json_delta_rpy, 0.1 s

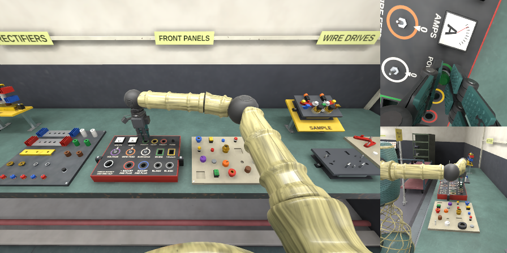R 782 106 888, 0 0 -100, 98 -21 0, 15. Base. Head -12 38. Camera 123 -18 1438, 77 -16 -61, -21 -98 0

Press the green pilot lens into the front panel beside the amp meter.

{"arm": {"position": {"x": -0.1, "y": 0.0, "z": -0.9}, "grip": 0.00}}
